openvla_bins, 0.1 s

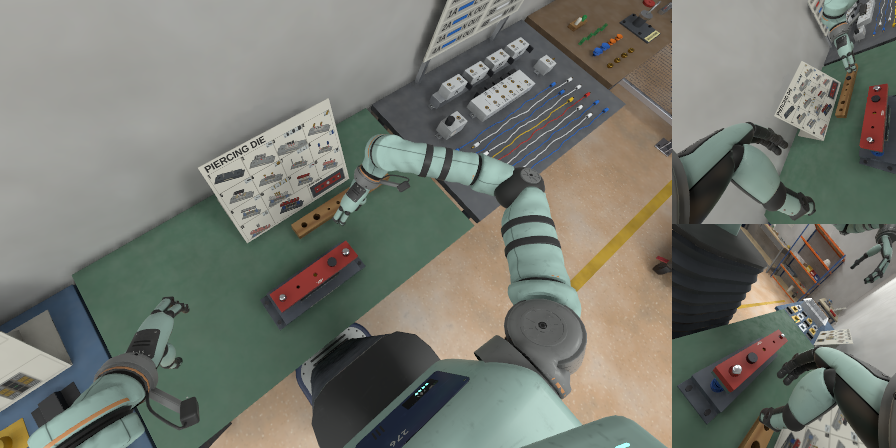R 34 -26 822, -8 36 93, -72 62 -30, 41, tips 13 12 104, 20 66 105, 6 66 105. L -253 178 504, -8 36 93, 12 93 -35, 66, tips 12 0 104, 20 -79 105, 5 -79 105. Base. Camera 1844, 8 -36 -93

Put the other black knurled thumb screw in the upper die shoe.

131 120 135 127 133 141 131 128 128 128 128 128 128 128 128 128 128 128 128 128 128 128 208 128 128 128 128 128 128 128 128 128 128 128 128
